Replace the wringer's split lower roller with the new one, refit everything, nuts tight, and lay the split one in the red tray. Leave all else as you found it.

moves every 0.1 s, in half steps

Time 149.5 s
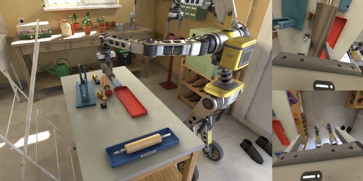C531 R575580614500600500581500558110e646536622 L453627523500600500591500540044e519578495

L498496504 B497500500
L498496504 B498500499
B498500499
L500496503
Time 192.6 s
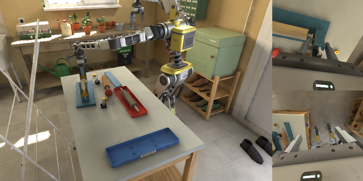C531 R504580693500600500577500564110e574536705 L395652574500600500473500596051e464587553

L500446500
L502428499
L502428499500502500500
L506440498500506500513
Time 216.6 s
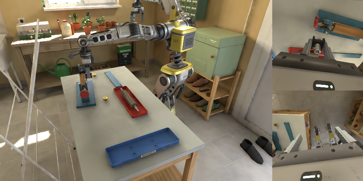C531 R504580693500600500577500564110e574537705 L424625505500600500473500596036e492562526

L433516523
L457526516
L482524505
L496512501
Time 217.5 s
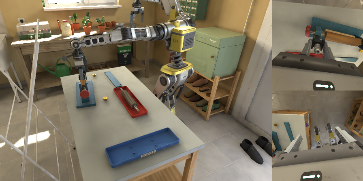C531 R504580693500600500577500564110e574537705 L413630509500600500473500596036e482568532

L500522500
L500534500
L500542500
L500544500
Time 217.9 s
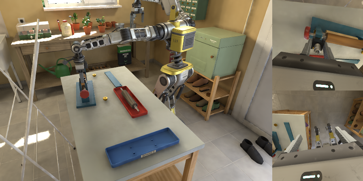C531 R504580693500600500577500564110e574537705 L413637509500600500473500596036e481570532

L500544500
L500546500
L500546500
L500534500
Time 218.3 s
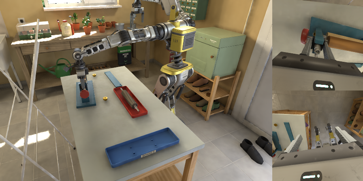C531 R504580693500600500577500564110e574537705 L413647509500600500473500596036e479574533

L500520500
L502508499
hold
hold
hold
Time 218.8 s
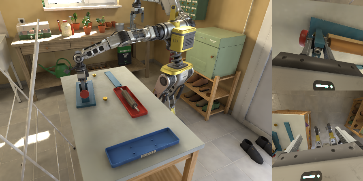C531 R504580693500600500577500564110e574537705 L413650509500600500473500596036e478575534

L500502500500500500515
hold
hold
hold
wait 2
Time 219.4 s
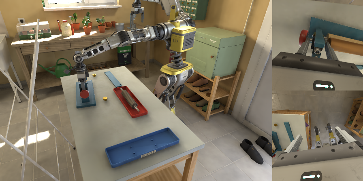C531 R504580693500600500577500564110e574537705 L413650509500600500473500596051e478575534

L500486500
L501470502
L503446505500508500500
L505424511500516500521
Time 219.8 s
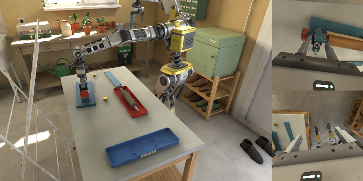C531 R504580693500600500577500564110e574537705 L414642510500600500477500597052e480572532

L513416525500524500500
L523420543502530499500
L534434562502534499500
L540454577500536500500
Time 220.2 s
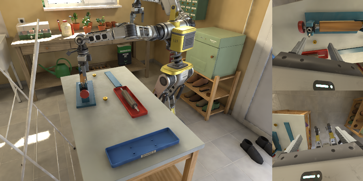C531 R504580693500600500577500564110e574537705 L420626520500600500500500600072e489563527

L543476585500540500500
L545492588502542499500
L547504591503542500500
L547514591502544499500
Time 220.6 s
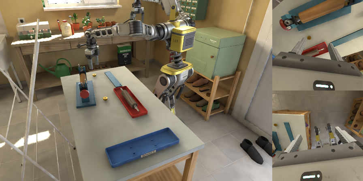C531 R504580693500600500577500564110e574537705 L430624540499600499532501595072e499557524

L546522590502546499500
L543526589502546499500
L544530586502544499500
L544534586502542499500
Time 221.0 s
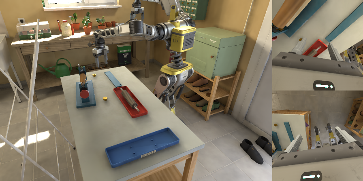C531 R504580693500600500577500564110e574537705 L439630559500600500562500579072e500557523

L543538585502540499500
L543542585502540499500
L543546582500538500500
L541548579500534500500
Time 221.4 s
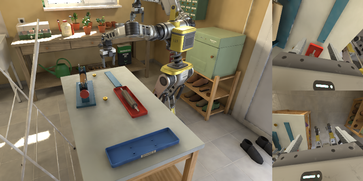C531 R504580693500600500577500564110e574537705 L449639578500600500582500557072e494559525

L536550572502528499500
L531550561502522499500
L520542539500516500500
L511528519500508500500
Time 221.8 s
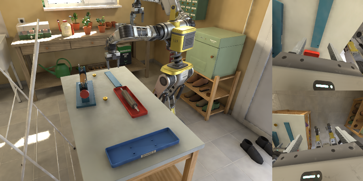C531 R504580693500600500577500564110e574537705 L455649589500600500590500544072e485564530

L505514507
hold
hold
hold
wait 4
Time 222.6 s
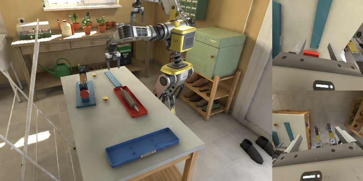C531 R504580693500600500577500564110e574537705 L455650589500600500590500544072e484565531

L495510506
L492524516
L486546529500502500500
L482564540
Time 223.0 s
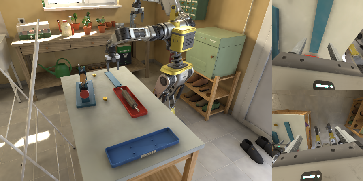C531 R504580693500600500577500564110e574537705 L452658594500600500590500543072e479569533

L481578543
L483584539
L489576522
L496562508
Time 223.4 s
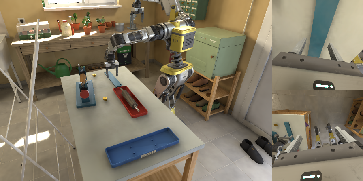C531 R504580693500600500577500564110e574537705 L449675600500600500590500543072e470581542

L500542500
L500526500
L500512500
hold
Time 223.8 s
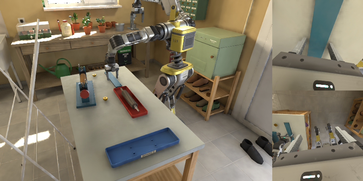C531 R504580693500600500577500564110e574537705 L449680601500600500590500543072e469584544

hold
L500498500500500500460
L500498500500500500460
L500500500500500500460
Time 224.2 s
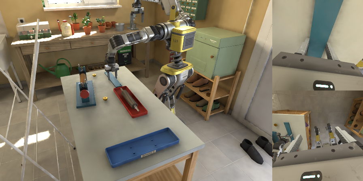C531 R504580693500600500577500564110e574537705 L449680600500600500590500543054e469584544

L500500500500500500490
L500500500500500500490
L500500500500500500490
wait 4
L500486500
L498468497
L486440483501502502500
L475420468
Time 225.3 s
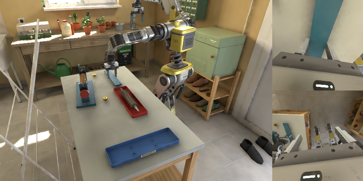C531 R503580693500600500577500564110e574537705 L448673599500600500591500542054e471580542

L463414455500504500500
L455418443500506500500
L451424437500506500500
L451428434500506500500e532476475
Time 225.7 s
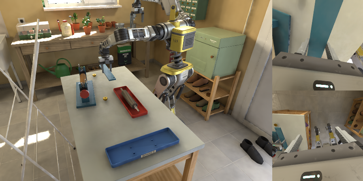C531 R504580693500600500577500564110e574537705 L439656587500600500592500539054e478569535

L448432434500506500500
L446434430500506500500
L445438429498506501500
L445440429498506501500
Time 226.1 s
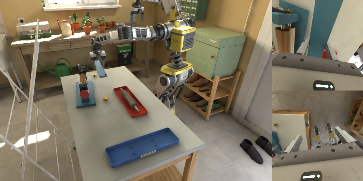C531 R504580693500600500577500564110e574537705 L427642572500600500594499534054e483566531

L444442427498506501500
L444446424500506500500
L440452422500506500500
L439460423
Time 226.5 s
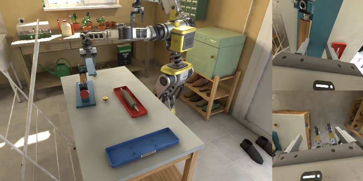C531 R504580693500600500577500564110e574537705 L415630555501600501596499529054e482567531

L445476429498504501500
L452492436
L470510458498502501500
L486522480
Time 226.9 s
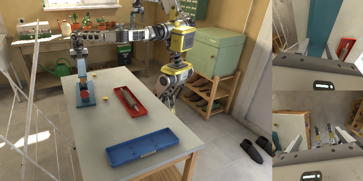C531 R503580693500600500577500564110e574537705 L405628542501600501596499527054e476571536

L495514496
L500502500
hold
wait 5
L501498502
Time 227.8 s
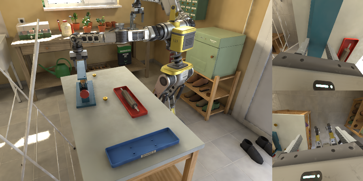C531 R504580693500600500577500564110e574537705 L404631541500600500596500527054e476572536

hold
hold
hold
L502504499
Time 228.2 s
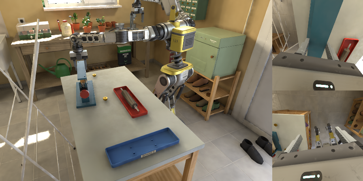C531 R504580693500600500577500564110e574537705 L404631541500600500596500527054e476572536

L502512499
L502518499
L501520502
L501520502
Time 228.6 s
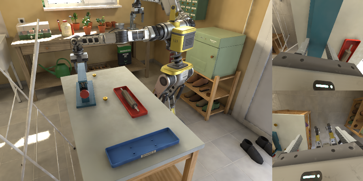C531 R504580693500600500577500564110e574537705 L404636541500600500596500527054e476572536

L501516502
L500506500
L502500499
hold
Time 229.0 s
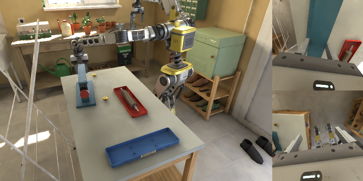C531 R504580693500600500577500564110e574537705 L404638541500600500596500527054e476573536

hold
L500500500500500500518
hold
hold
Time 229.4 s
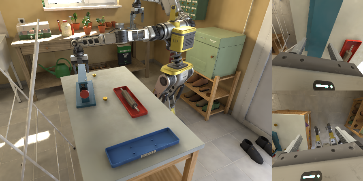C531 R504580693500600500577500564110e574537705 L404638541500600500596500527072e476573536

hold
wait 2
L500486500
L502472499
L513462494500494500500
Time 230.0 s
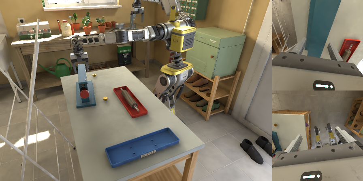C531 R504580693500600500577500564110e574537705 L405634541500600500596500528072e476572536

L527460486500486500474
L554466472500474500500
L576480459500462500500e576454451
L587498453500454500500
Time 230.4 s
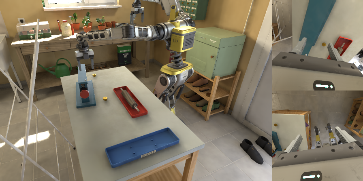C531 R504580693500600500577500564110e574537705 L418628534499600500587501549069e487564529

L588518455502448499500
L584536456502444499500
L576550459502442499500
L565566464500442500500
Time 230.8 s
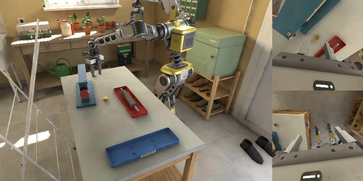C531 R504580693500600500577500564110e574537705 L436637525499600500559500581046e503558522

L554578469499444498500
L543588477500446500500
L530594484500450500500
L519592489500456500500
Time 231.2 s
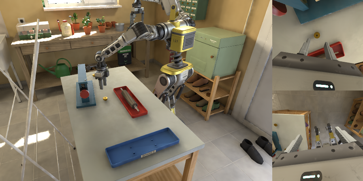C531 R504580693500600500577500564110e574537705 L444657520500600500523500597046e504560521

L511584495500466500500
L506562498500478500500
L502538499500488500500
L500516497
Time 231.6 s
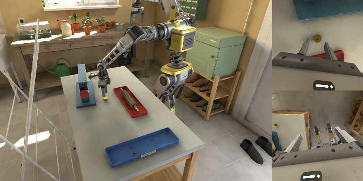C531 R504580693500600500577500564110e574537705 L445669519500600500508500600046e499565521

L500504500
hold
hold
L500512500
L500524500
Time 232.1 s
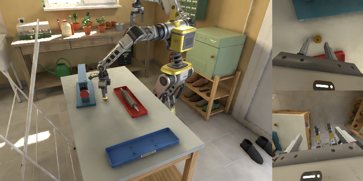C531 R504580693500600500577500564110e574537705 L445671519500600500508500600046e498566522

L500536500
L500542500
L498536501
L500524500
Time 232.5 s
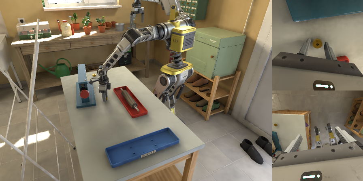C531 R504580693500600500577500564110e574537705 L445679519500600500508500600046e494570523

hold
hold
L500500500500500500460
L500500500500500500460
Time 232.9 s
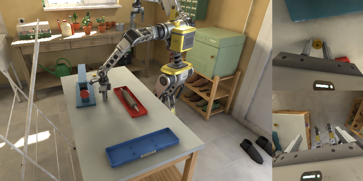C531 R504580693500600500577500564110e574537705 L445679519500600500508500600031e494571523

L500500500500500500466
hold
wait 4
L500488500500498500500
L500472500500492500500
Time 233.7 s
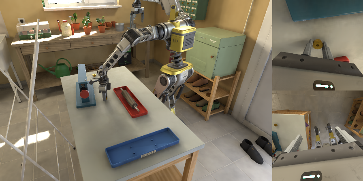C531 R504580693500600500577500564110e574537705 L445677519500600500506500600031e494570523

L499448498500478500500
L497428500500462500500
L493420497500450500500
L490422497500444500500
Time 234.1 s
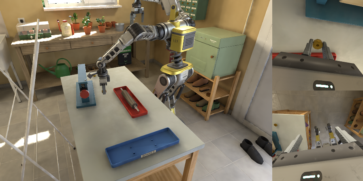C531 R504580693500600500577500564110e574537705 L444662519499600500476500597031e499562522

L488428496502442499500
L487434495502440499500
L484438494500440500500
L481438494500442500500
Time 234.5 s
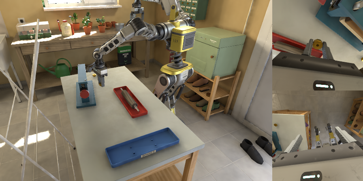C531 R504580693500600500577500564110e574537705 L441647518500600500436500577031e502555523

L475440493500442500500
L471444491500442500500
L468446489500442500500
L462448488500442500500
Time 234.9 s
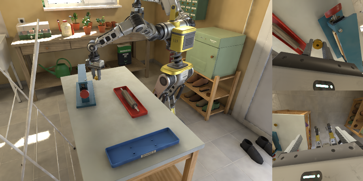C531 R504580693500600500577500564110e574537705 L434635516500600500409500541031e500550526

L454450483500442500500
L445458480500444500500
L439474479500448500500
L439492479500456500500
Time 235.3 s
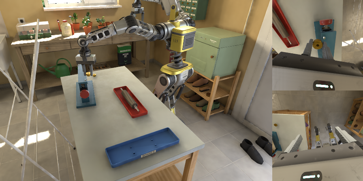C531 R504580693500600500577500564110e574537705 L422627511501600500400501501031e491553530

L458510486498472501500
L481518494498484501500
L495512496
hold
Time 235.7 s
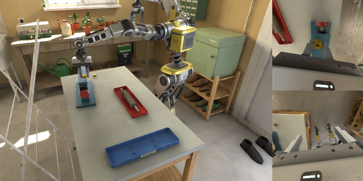C531 R504580693500600500577500564110e574537705 L418630510500600500400500490031e484558532

hold
hold
L500506500
L500514500
L500518500
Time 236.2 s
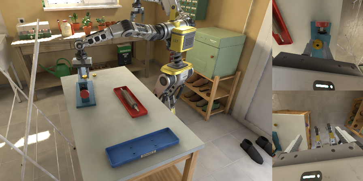C531 R504580693500600500577500564110e574537705 L418632510500600500400500491031e484559532

L500516500
L500508500
hold
hold
L500502500500546500500
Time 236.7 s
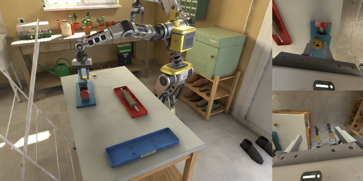C531 R504580693500600500577500564110e574537705 L418633510500600500400500491031e484560532

L500504500500592500500
L500504500500608500500
L500504500500610500500
L500504500500612500500
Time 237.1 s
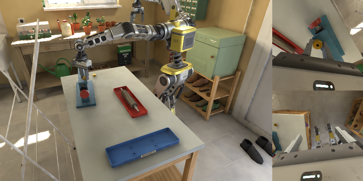C531 R504580693500600500577500564110e574537705 L418633510500600500421500561031e485562530

L500504500500612500500
L500504500500612500500
L500504500500612500500
L500504500500612500500
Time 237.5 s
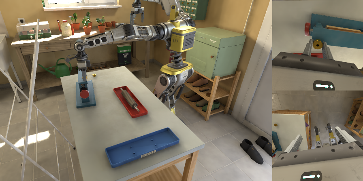C531 R504580693500600500577500564110e574537705 L418633510500600500492500600031e486564529

L500504500500612500500e499504498
L500504500500612500500
L500504500500612500500
L500504500500612500500
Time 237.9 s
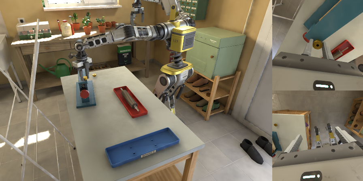C531 R504580693500600500577500564110e574537705 L418633510500600500569500572031e486566528

L500504500500612500500
L501504502500612500500
L501504502500612500500
L501504502500612500500
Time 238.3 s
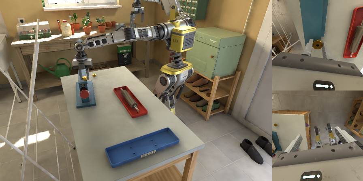C531 R504580693500600500577500564110e574537705 L418633510500600500600500497031e487568528

L501504502500612500500
L501504502500612500500
L501504502500604500500
L501504502500564500500
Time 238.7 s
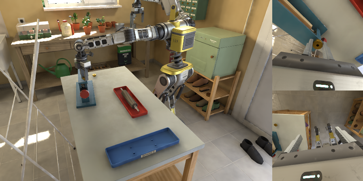C531 R504580693500600500577500564110e574537705 L418633510500600500567500425031e487569527

L501504502500524500500
hold
hold
L500500500
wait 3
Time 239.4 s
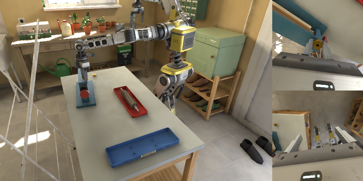C531 R504580693500600500577500564110e574537705 L418633510500600500558500419031e487569527

L500502500500502500511
L501504502500496500500
L501504502500456500500
L502500499500412500500
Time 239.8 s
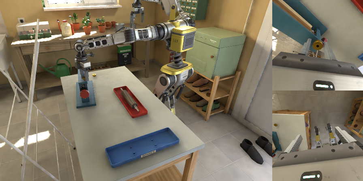C531 R504580693500600500577500564110e574537705 L418634510500600500575500434042e487569527

L502500499500394500500
L500500500500390500500
L498500501502390499500
L500500500502390499500
